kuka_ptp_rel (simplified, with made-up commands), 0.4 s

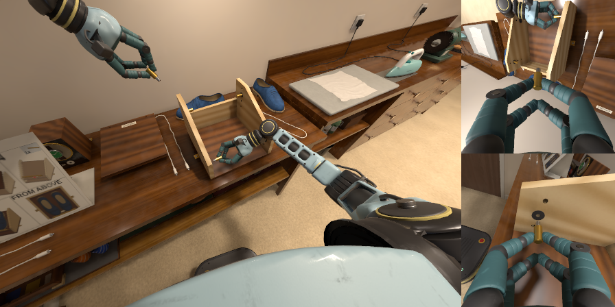R joints 26 36 -32 87 96 -70 -7, 492 -98 65, 4 84 -54, 92 17 35, 6, tips 18 -11 130, 19 12 130, -19 5 127, -19 -5 127. L joints 120 32 -101 72 -54 68 142, 594 68 407, 29 -52 -80, -13 81 -57, 6, tips 18 11 130, 19 -12 130, -19 -5 128, -19 4 128. Torso joints 752. Base. Camera 125 -22 591, 58 -17 -80, -29 -96 0

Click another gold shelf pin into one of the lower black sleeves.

R: PTP_REL {A1 0.09, A2 -0.51, A3 -0.43, A4 0.38, A5 -0.61, A6 0.47, A7 0.70}
R: GRIP(0.0)
R: SET_thumb({thumb_x -0.1, thumb_y 0.2, thumb_z -1.4})
R: SET_index({index_x 0.0, index_y 0.3, index_z 1.5})
L: GRIP(0.0)
